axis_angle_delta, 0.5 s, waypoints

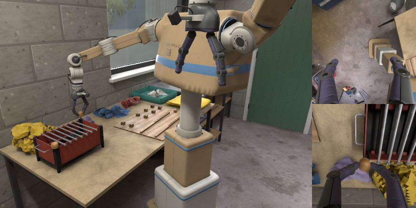R 390 -515 173, 0 0 -100, 92 39 0, 22, tips 0 -18 144, 0 20 146. L 320 360 560, 0 0 -100, 0 -100 0, 126, tips 0 75 146, 0 -74 147. Base. Camera 698 751 672, -52 -79 -34, -84 55 1

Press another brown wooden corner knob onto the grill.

right position: 0.0 0.0 -1.4; rotation: 0.57 -0.82 -0.01 1.0; gripper: 0.8; thumb: 0.0 3.6 -2.1; index: 0.0 -5.2 -3.9
left position: 0.0 0.0 0.0
base: 0.0 0.0 0.0
